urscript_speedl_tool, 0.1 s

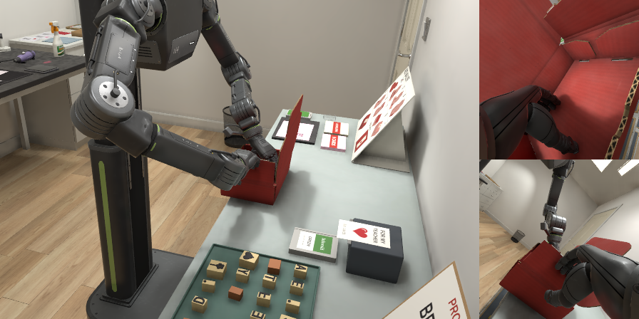R 32 530 1001, 17 84 51, 26 -54 80, 39, tips 13 14 104, 18 66 106, 3 65 105, -11 66 102, -23 68 92. L 98 616 1173, 0 100 0, -75 0 66, 66, tips 12 0 105, 18 -79 106, 3 -77 104, -10 -81 102, -23 -81 89. Base. Camera 1430, 2 44 90, 100 -5 0

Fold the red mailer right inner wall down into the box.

speedl(in_tool([-0.001, 0.039, 0.101, 0.35, 0.02, 0.01]), a=5) # right
rq_move(130) # right
set_thumb([0.000, 0.000, 0.000]) # right
set_index([0.000, 0.000, 0.000]) # right
set_middle([0.000, 0.000, 0.000]) # right
set_ring([0.000, 0.000, 0.000]) # right
set_little([0.000, 0.000, 0.000]) # right
speedl(in_tool([0.000, 0.000, 0.000, 0.00, 0.00, 0.00]), a=5) # left
rq_move(36) # left
set_thumb([0.000, 0.000, 0.000]) # left
set_index([0.000, 0.000, 0.000]) # left
set_middle([0.000, 0.000, 0.000]) # left
set_ring([0.000, 0.000, 0.000]) # left
set_little([0.000, 0.000, 0.000]) # left
set_base([0.000, 0.000, 0.00])
